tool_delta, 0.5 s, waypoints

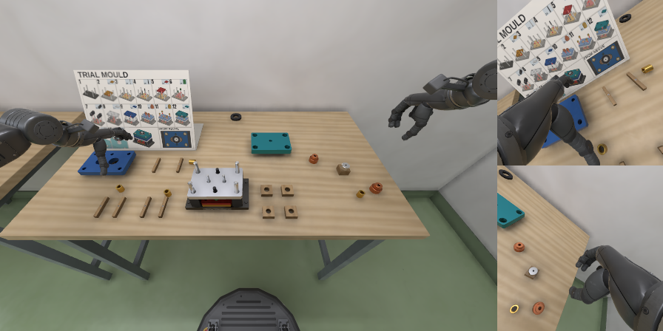R 439 321 431, 0 100 1, 0 -1 100, 43, tips 15 18 124, 23 75 125, 6 75 125, -10 40 66, -21 39 60. L -428 432 431, 14 99 -2, 0 -2 -100, 96, tips 15 37 106, 21 -129 107, 3 -130 108, -13 -131 104, -31 -125 83. Base. Head 0 46. Camera 526, 0 74 67, 100 0 0

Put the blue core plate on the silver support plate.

R500500500500500500501t500500500i500501500m500500500r500500500l500500500 L398470513500500500500t500500500i500500501m500500500r501500500l500499500 B500500500
